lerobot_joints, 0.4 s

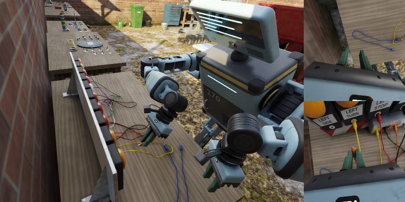R joints 113 8 -90 95 -126 89 -92, 553 32 169, 56 -1 -83, -1 -100 0, 12. L joints 142 59 -110 114 -78 84 -153, 466 291 227, 8 -3 -100, -42 -91 0, 32. Torso joints 424. Base. Camera 779 421 686, -43 -70 -57, -88 47 9
{"right_j1.pos": 113.0, "right_j2.pos": 8.4, "right_j3.pos": -90.4, "right_j4.pos": 95.5, "right_j5.pos": -125.7, "right_j6.pos": 88.6, "right_j7.pos": -91.7, "right_grip.pos": 11, "left_j1.pos": 142.0, "left_j2.pos": 58.8, "left_j3.pos": -109.9, "left_j4.pos": 113.6, "left_j5.pos": -78.4, "left_j6.pos": 83.7, "left_j7.pos": -152.8, "left_grip.pos": 29, "t1.pos": 423.7, "forward.pos": 0.0, "left.pos": 0.0, "turn_left.pos": 0.0}

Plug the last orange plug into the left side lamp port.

{"right_j1.pos": 110.8, "right_j2.pos": -6.0, "right_j3.pos": -91.9, "right_j4.pos": 67.9, "right_j5.pos": -126.3, "right_j6.pos": 79.2, "right_j7.pos": -101.8, "right_grip.pos": 0, "left_j1.pos": 142.0, "left_j2.pos": 58.8, "left_j3.pos": -109.9, "left_j4.pos": 113.6, "left_j5.pos": -78.4, "left_j6.pos": 83.7, "left_j7.pos": -152.8, "left_grip.pos": 29, "t1.pos": 423.7, "forward.pos": 0.0, "left.pos": -0.1, "turn_left.pos": 0.0}
